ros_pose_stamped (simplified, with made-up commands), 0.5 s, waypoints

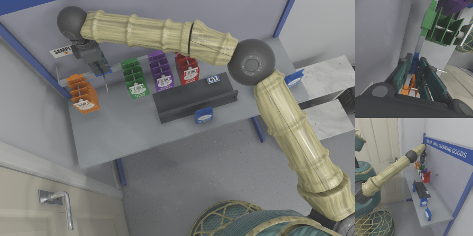R 847 211 272, 1 0 -100, -99 14 -1, 19. Camera 257 143 1115, 33 -10 -94, -43 -90 -5
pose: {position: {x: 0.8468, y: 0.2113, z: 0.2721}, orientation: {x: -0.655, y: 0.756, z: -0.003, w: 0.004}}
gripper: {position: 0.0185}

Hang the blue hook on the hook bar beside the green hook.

pose: {position: {x: 0.8461, y: 0.2115, z: 0.2591}, orientation: {x: -0.655, y: 0.756, z: -0.002, w: 0.003}}
gripper: {position: 0.0148}
